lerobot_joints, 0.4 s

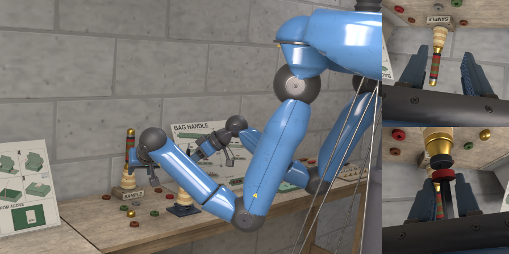R joints -34 14 112 -3 -79 3, 554 87 175, 62 36 -69, -49 87 0, 30. L joints 28 8 119 42 -92 -43, 551 301 189, 68 -39 -62, 50 87 0, 49. Torso joints 617. Base. Camera -514 1198 622, 68 -71 -20, -71 -70 8
{"right_j1.pos": -33.7, "right_j2.pos": 13.6, "right_j3.pos": 111.6, "right_j4.pos": -2.8, "right_j5.pos": -79.3, "right_j6.pos": 3.5, "right_grip.pos": 32, "left_j1.pos": 28.4, "left_j2.pos": 7.9, "left_j3.pos": 118.9, "left_j4.pos": 42.0, "left_j5.pos": -92.2, "left_j6.pos": -43.2, "left_grip.pos": 52, "t1.pos": 616.9, "forward.pos": 0.0, "left.pos": 0.0, "turn_left.pos": 0.0}

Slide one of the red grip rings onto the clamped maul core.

{"right_j1.pos": -33.6, "right_j2.pos": 12.8, "right_j3.pos": 110.6, "right_j4.pos": -2.8, "right_j5.pos": -77.5, "right_j6.pos": 3.5, "right_grip.pos": 46, "left_j1.pos": 28.4, "left_j2.pos": 7.9, "left_j3.pos": 118.9, "left_j4.pos": 42.0, "left_j5.pos": -92.2, "left_j6.pos": -43.2, "left_grip.pos": 52, "t1.pos": 616.9, "forward.pos": 0.0, "left.pos": 0.1, "turn_left.pos": 0.0}
